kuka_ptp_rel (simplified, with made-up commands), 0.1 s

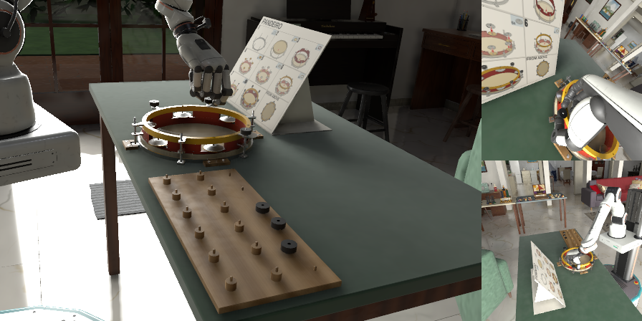R joints -23 38 92 -61 80 105, 638 101 55, -1 0 -100, 10 -99 0, 14, tips 24 41 155, 25 92 157, 9 62 102, -14 58 88, -31 55 80. Torso joints 489. Base. Camera -146 -936 426, 61 69 -38, 76 -64 6

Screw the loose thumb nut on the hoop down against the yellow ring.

PTP_REL {A1 0.61, A2 -3.07, A3 5.25, A4 -2.51, A5 -9.03, A6 -2.02}
GRIP(14.4)
SET_middle({middle_x -1.0, middle_y -0.1, middle_z 0.3})
SET_ring({ring_x 0.0, ring_y 0.1, ring_z 1.0})
